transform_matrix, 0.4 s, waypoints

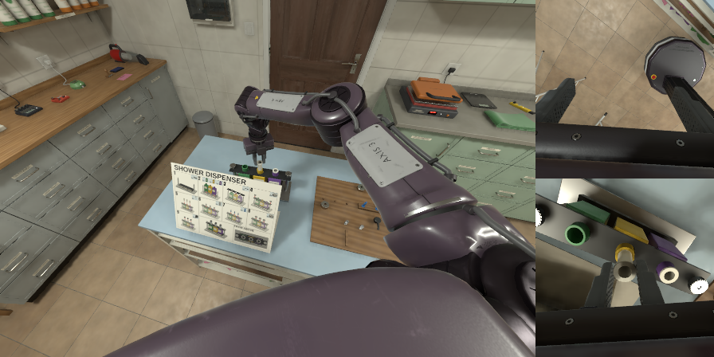R 641 -146 195, 0 0 -100, 2 -100 0, 25. L 326 484 457, 0 0 -100, 0 -100 0, 110. Base. Head -17 52. Camera 128 -20 751, 59 -19 -79, -30 -95 0
right matrix: 1.000 0.023 0.001 0.641 0.023 -1.000 -0.002 -0.146 0.001 0.002 -1.000 0.195; gripper: 0.025
left matrix: 1.000 0.000 -0.002 0.326 0.000 -1.000 -0.002 0.484 -0.002 0.002 -1.000 0.457; gripper: 0.110
base: 0.000 0.000 0.000
head: -0.304 0.906

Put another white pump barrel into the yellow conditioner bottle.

right matrix: 1.000 0.023 0.001 0.641 0.023 -1.000 -0.003 -0.146 0.001 0.003 -1.000 0.185; gripper: 0.000
left matrix: 1.000 0.000 -0.001 0.326 0.000 -1.000 -0.001 0.484 -0.001 0.001 -1.000 0.457
head: -0.301 0.906
